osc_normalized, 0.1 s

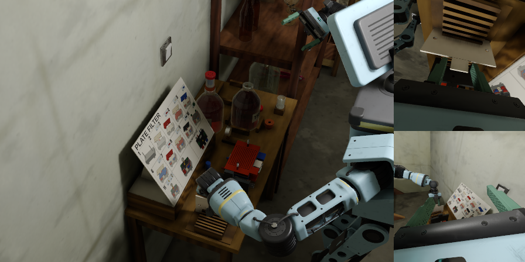R 393 -169 577, 47 88 -7, 81 -40 43, 110. L 471 303 130, 3 -38 -92, 100 7 0, 50. Base. Camera 67 1290 1544, 31 -64 -71, -90 -44 0

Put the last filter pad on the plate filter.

[0.000, 0.000, 0.000, 0.000, 0.000, 0.000, -1.00, 0.004, -0.003, -0.010, 0.000, 0.000, 0.000, 0.09, 0.000, 0.000, 0.000]
